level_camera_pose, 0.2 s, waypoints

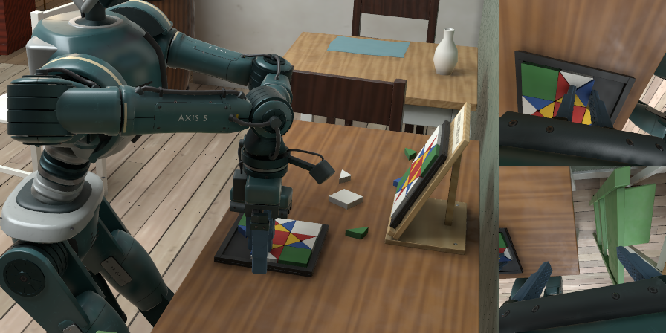R 33 598 1042, 0 100 0, -9 0 -100, 110. L 37 782 1366, 0 100 0, -97 0 25, 24. Base. Camera 818, 1 41 91, 100 -2 0
R508649511500600500491500400110 L509695591500600500403500525024 B500500500

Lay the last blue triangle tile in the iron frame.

L509695591500600499403500524031
